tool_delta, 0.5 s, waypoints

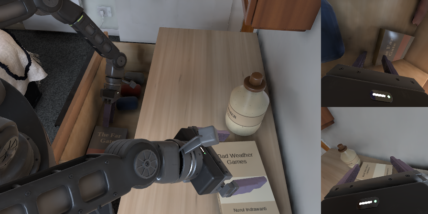R 156 489 306, 77 53 36, 43 0 -90, 110. L -227 910 747, -18 81 -56, -10 -58 -81, 54. Camera 944, -1 74 67, 100 1 0

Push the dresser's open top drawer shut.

R500500500 L502530449
